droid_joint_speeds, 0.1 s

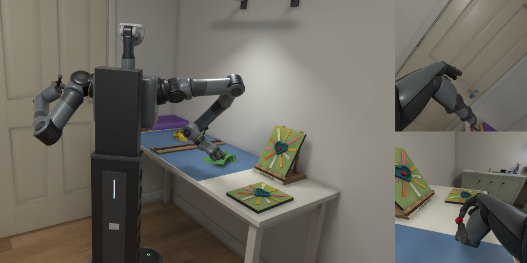R joints 46 101 -103 134 -132 98 40, 154 -478 89, 19 -56 -81, -85 -50 14, 4, tips 17 32 107, 25 59 109, 6 45 64, -14 42 57. L joints -50 15 46 141 -95 22 -134, 365 422 381, 91 -40 -12, -41 -90 -11, 96, tips 17 13 122, 29 -106 123, 6 -107 125, -18 -107 121. Torso joints 681. Camera -1472 -352 683, 96 0 -27, 3 -100 8

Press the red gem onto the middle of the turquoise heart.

[-0.33, 0.42, -0.21, -0.20, -0.15, -0.38, -0.41, 1.00, 0.004, -0.011, 0.000, 0.000, 0.011, 0.002, 0.000, -0.010, 0.011, 0.000, 0.000, 0.000, 0.00, 0.00, 0.00, 0.00, 0.01, 0.00, -0.01, 0.00, 0.000, 0.000, 0.000, 0.000, 0.000, 0.000, 0.000, 0.000, 0.000, 0.000, 0.000, 0.000, 0.000]
